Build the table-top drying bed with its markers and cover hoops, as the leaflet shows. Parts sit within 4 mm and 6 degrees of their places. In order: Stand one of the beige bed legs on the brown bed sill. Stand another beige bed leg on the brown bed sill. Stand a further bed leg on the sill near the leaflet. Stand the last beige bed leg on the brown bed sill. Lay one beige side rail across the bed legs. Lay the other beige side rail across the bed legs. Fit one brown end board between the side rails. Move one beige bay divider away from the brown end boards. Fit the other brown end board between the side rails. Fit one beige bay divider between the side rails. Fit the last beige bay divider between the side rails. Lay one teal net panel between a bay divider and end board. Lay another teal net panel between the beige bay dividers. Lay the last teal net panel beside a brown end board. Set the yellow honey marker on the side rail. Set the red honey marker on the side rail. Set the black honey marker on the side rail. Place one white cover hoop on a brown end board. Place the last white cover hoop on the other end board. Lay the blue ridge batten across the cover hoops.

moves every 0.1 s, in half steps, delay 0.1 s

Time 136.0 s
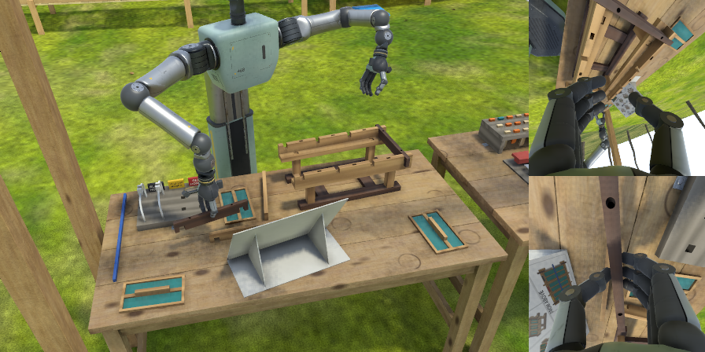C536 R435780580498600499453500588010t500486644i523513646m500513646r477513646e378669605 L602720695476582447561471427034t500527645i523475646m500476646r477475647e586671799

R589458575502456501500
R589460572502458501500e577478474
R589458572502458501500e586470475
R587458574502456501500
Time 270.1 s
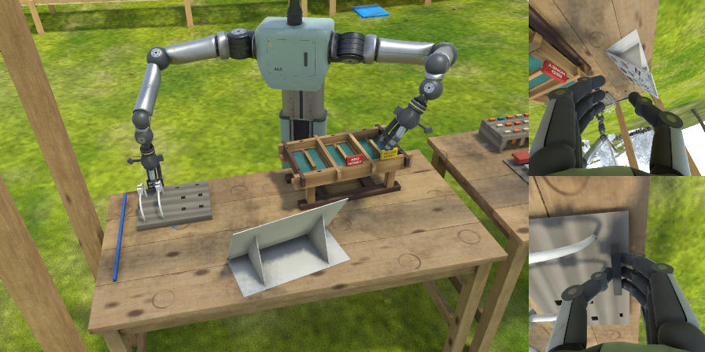C536 R360792650499600500482500598006t500488644i523512646m500511647r477510647e377674707 L595719587444582485483471406034t500527645i523475647m500475647r477475647e661671667

R514418500
R546420493
R580432488
R606450482500498500500
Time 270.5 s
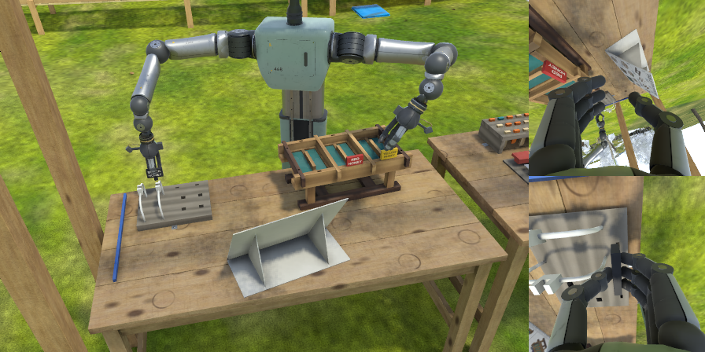C536 R364776650499600499483501598006t500488644i523512646m500511647r477510647e376669714 L595719587444582485483471406034t500527645i523475647m500475647r477475647e661671667

R619468481
R621476480
R624478480503498500500
R624476480e509484435
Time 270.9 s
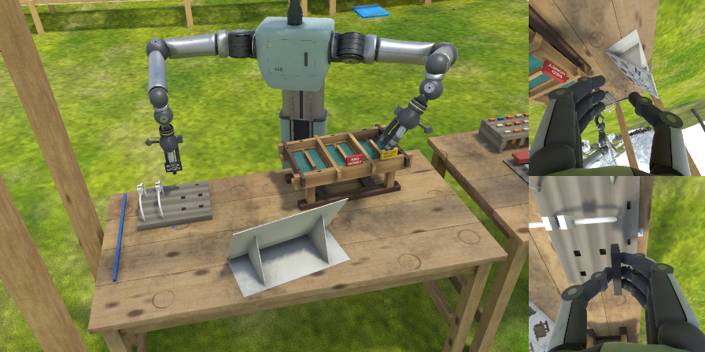C536 R389768645499600499482501598006t500488644i523512646m500511647r477510647e376668712 L595719587444582485483471406034t500527645i523475647m500475647r477475647e661671667

R624476480e516484426
R621476480e519484421
R624476480500498500500
R624476477e539474400
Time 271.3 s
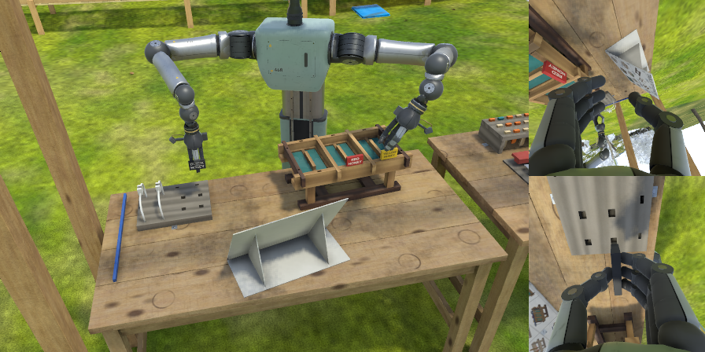C536 R416763640499600500481500598006t500488644i523512646m500511647r477510647e379665697 L595719587444582485483471406034t500527645i523475647m500475647r477475647e661672667

R624478480e549468395
R621476480e557470398
R623476479501498498500e570460398
R623476479e583460400
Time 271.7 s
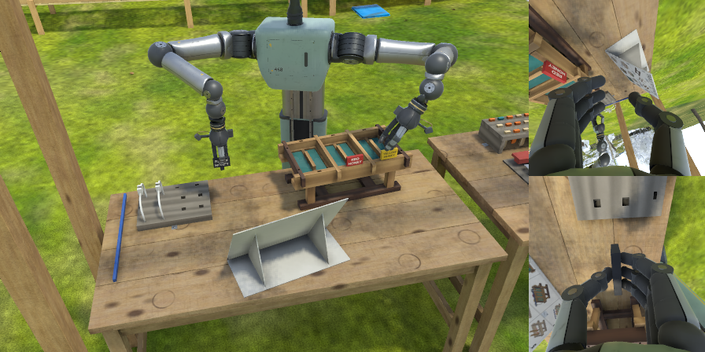C536 R443758635498600500480500598006t500488644i523512646m500511647r477510647e389659675 L595719587444582485483471406034t500527645i523475647m500475647r477475647e661671667

R621476480500498500500e587474407
R621476480i500484493e599468415
R623476479e607462424
R623476479e610476434
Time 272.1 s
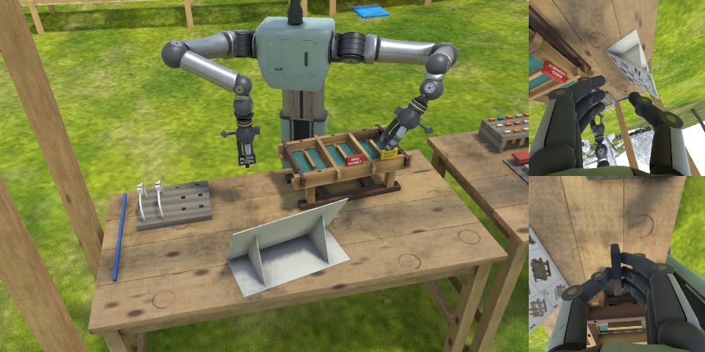C536 R470753630499600500478500598006t500488644i523512646m500511647r477510647e409651654 L596719587444582485483471406034t500527645i523475647m500475647r477475647e661671667

R621476480498498499500e605488444
R621476480e609492452
R623476479e619478464
R623476479501498498500e623470474
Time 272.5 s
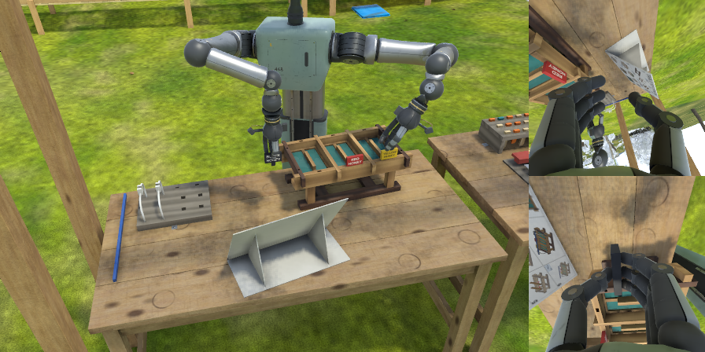C536 R497748625499600500477500597006t500488644i523512646m500511647r477510647e433646641 L596719587444582485483471406034t500527645i523475647m500475647r477475647e661671667

R620476479e619480484
R616476481498498499500
R608480483
R588498486
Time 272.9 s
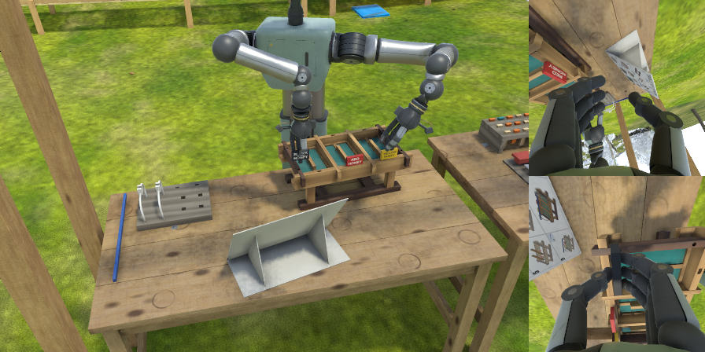C536 R524744621499600501476499597006t500488644i523512646m500511647r477510647e459642637 L596719587444582485483471406034t500527645i523475647m500475647r477475647e661672667

R563518491
R532528496
R508526499
R498514503
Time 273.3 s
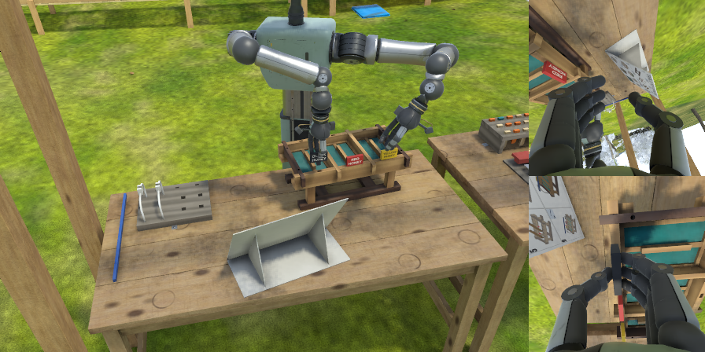C536 R539746618499600500476499597006t500488644i523512646m500511647r477510647e474645637 L596719587444582485483471406034t500527645i523475647m500475647r477475647e661671667

hold
R498498503t500528484i500484492r500483492
hold
hold
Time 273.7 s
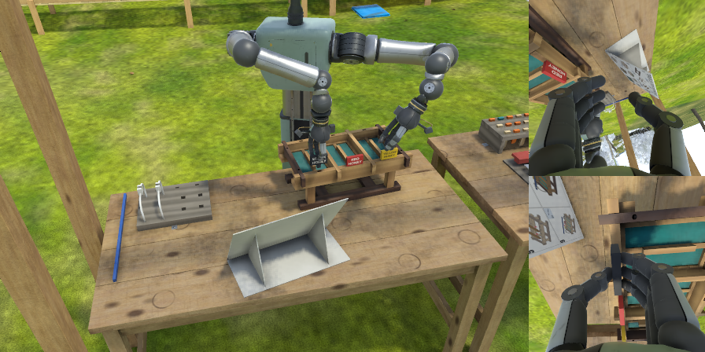C536 R539748618499600500476500597006t500488644i523512646m500511647r477510647e474647637 L595719587444582485483471406034t500527645i523475647m500475647r477475647e661671667

hold
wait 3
R498498503
R497498505
hold
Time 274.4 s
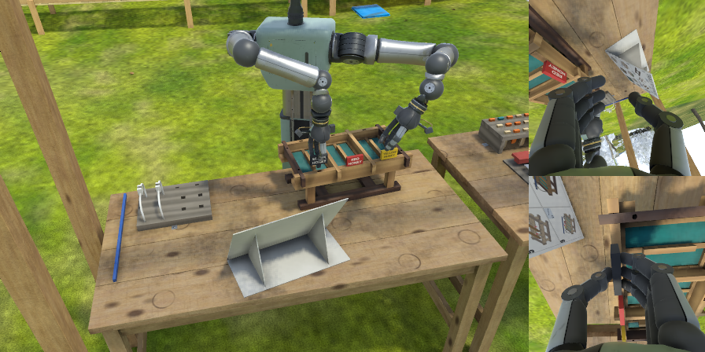C536 R539748618499600500476500597006t500488644i523511646m500511647r477510647e474647637 L596719587444582485483471406034t500527645i523475647m500475647r477475647e661671667

hold
hold
R502512504506498499500
R504524505510496500500
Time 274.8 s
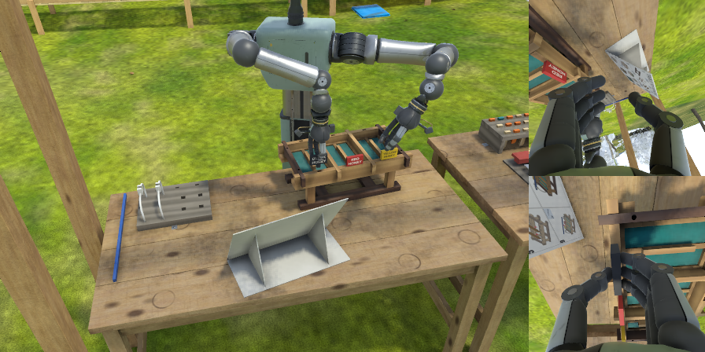C536 R539748618499600501476499597006t500488644i523511646m500511647r477510647e474647637 L596719587444582485483471406034t500527645i523475647m500475647r477475647e661671667

R502526504
R500520503503498500500
R498518503
R497518505
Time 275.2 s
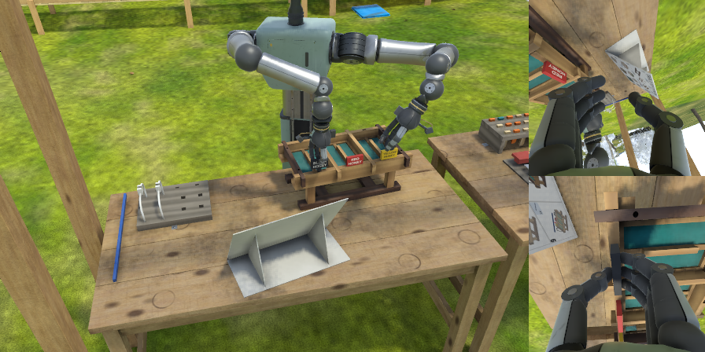C536 R540754618499600505474495596006t500488644i523511646m500511647r477510647e476651636 L596719587444582485483471406034t500527645i523475647m500475647r477475647e661671667

R498518503
R498516503
R498510503
hold
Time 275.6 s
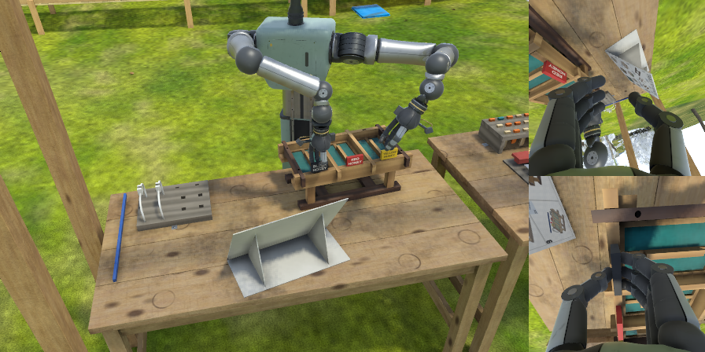C536 R540758618499600505474495596006t500488644i523511646m500511647r477510647e476653635 L596719587444582485483471406034t500527645i523475647m500475647r477475647e661671667

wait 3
Rt500515493i500492496m500491496r500491496
R498496503t500499500i500499500m500499500r500499500
Ri500501500m500501500r500501500
hold
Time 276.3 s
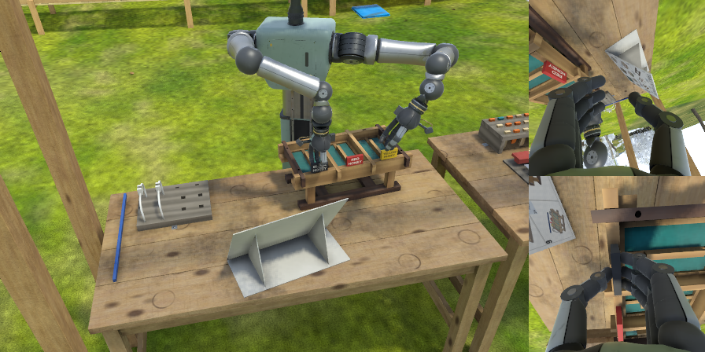C536 R540758618499600505474495596008t500486645i523512646m500511647r477511647e476653635 L596719587444582485483471406034t500527645i523475647m500475647r477475647e661671667

Rt500500499i500501500m500501500r500501500
Ri500501500m500501500r500501500
R499496502t500496500i500505500m500505500r500505500
R499482502t500495500i500505500m500506499r500506499
